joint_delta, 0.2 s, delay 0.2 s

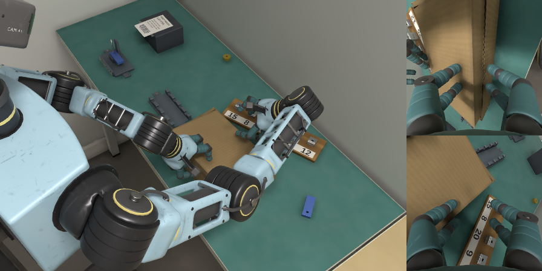R joints 50 8 -17 45 61 -92 -35, 590 -96 894, -7 67 -74, 74 53 41, 52, tips 19 -34 131, 19 34 131, -19 34 131, -19 -34 131. L joints 45 8 -80 106 17 -94 71, 406 -76 886, 49 -11 -86, -84 19 -50, 41, tips 18 28 131, 19 -29 131, -19 -28 131, -19 28 131. Torso joints 733. Base. Camera -49 -508 1777, 47 42 -78, 66 -75 -1

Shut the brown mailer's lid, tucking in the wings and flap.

R500500500500500500500501t500500500i500501500m500501500r500499500 L494503497497498507501485t500500500i500503500m500503500r500500500 B500500500
